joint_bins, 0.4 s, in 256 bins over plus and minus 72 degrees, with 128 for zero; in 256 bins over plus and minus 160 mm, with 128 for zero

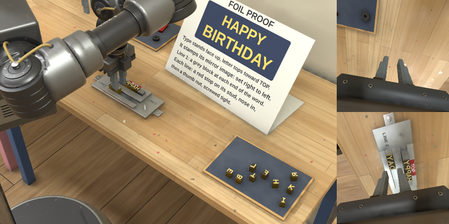R joints 101 -9 -113 113 -63 0 -84, 364 23 60, 1 0 -100, 92 40 1, 23. L joints 114 55 -122 129 -73 3 -86, 403 361 119, 0 0 -100, -91 -41 0, 23. Torso joints 768. Base. Camera -10 -1035 1055, 32 63 -71, 89 -45 1

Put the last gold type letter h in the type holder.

133 150 125 138 129 129 129 53 128 128 128 128 128 128 128 53 128 128 128 128
